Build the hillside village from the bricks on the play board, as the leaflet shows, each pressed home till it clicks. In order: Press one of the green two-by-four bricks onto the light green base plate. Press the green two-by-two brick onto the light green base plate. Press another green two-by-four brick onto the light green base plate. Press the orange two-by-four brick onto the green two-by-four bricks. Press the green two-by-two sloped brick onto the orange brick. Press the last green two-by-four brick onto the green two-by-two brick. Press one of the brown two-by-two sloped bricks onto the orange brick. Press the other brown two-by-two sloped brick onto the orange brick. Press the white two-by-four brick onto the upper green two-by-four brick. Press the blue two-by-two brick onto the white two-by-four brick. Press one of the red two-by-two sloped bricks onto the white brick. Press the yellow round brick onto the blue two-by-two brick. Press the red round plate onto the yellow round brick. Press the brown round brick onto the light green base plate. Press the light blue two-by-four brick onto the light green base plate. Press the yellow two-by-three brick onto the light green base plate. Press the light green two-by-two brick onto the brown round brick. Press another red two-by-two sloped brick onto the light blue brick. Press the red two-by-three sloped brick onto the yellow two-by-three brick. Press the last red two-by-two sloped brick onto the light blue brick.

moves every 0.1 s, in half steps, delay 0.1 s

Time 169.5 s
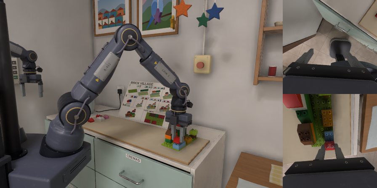C510 R543588447500600500575500434031e488476428 L340549516500600500598500479110e312463448

hold
hold
hold
R498512498
R498526498
R498524498
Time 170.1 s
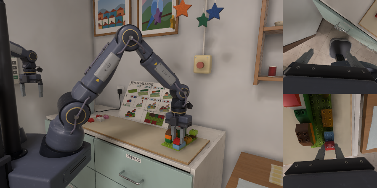C510 R543589447500600500575500434031e489477429 L340549516500600500598500479110e312463448

R498518498
R498510498
R498502498
R498500498
hold
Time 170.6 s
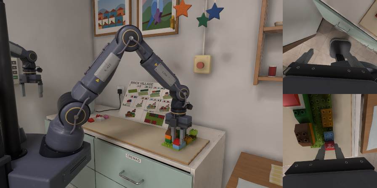C510 R543589447501600500575500434031e489477429 L340550516500600500598500479110e312463448

hold
R498500498500500502510
hold
hold
hold
hold
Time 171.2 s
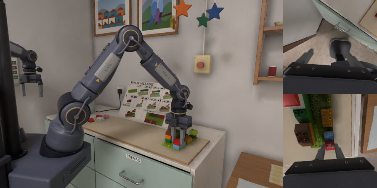C510 R543590447500600500575500434039e489477429 L340549516500600500598500479110e312463448

hold
R498492500
R496464502
R489434511500498498500
R457436541500494500500
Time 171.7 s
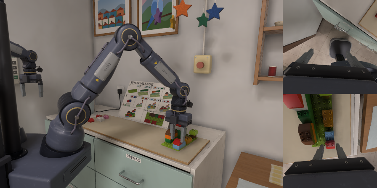C510 R543585448500600500575500434041e488476428 L340549516500600500598500479110e312463448

R427456571500488500500
R410470589500484500500
R408480589500484500500
R410490589500484500500
R408498591500484502500
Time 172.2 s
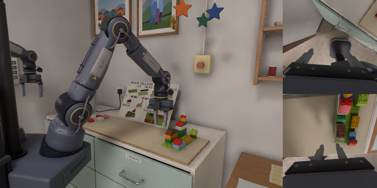C510 R523575469501600500582499443041e477469426 L340549516500600500598500479110e312463448

R408502591500484502500
R408504591500484500500e504506532
R406506593502484500500
R410506589502486500500
R408506593502484502500
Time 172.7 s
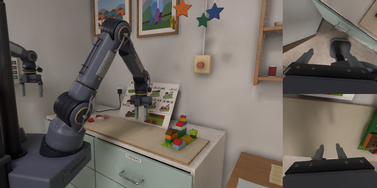C510 R499576494500600500590500456041e477470434 L340549516500600500598500479110e312463448

R408506593500484502500
R408506593500484500500
R408508593500484500500
R408508593502484500500
R408508591502484500500
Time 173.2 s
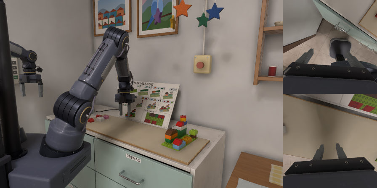C510 R474579520500600499595500470041e474475453 L340549516500600500598500479110e312463448

R410508589502484500500
R408510591502484500500
R408512591502484500500
R410512591500484502500
R408514593500484502500
